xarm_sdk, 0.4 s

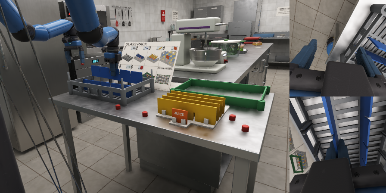R 564 -89 106, 1 4 -100, -97 25 0, 8. L 600 199 172, 0 0 -100, 0 -100 0, 94. Base. Camera -434 -648 327, 89 34 -31, 34 -94 -5
right.set_servo_cartesian([563.5, -88.5, 105.9, 179.8, 2.3, -104.5])
right.set_gripper_position(71)
left.set_servo_cartesian([599.8, 199.2, 171.5, 179.9, 0.0, 0.0])
left.set_gripper_position(850)
base.move(0.0, 0.0, 0.0)

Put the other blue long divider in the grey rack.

right.set_servo_cartesian([564.4, -86.4, 52.8, 179.8, 0.0, -104.6])
right.set_gripper_position(53)
left.set_servo_cartesian([599.7, 199.2, 171.5, 179.9, 0.0, 0.0])
base.move(0.1, 0.0, 0.0)
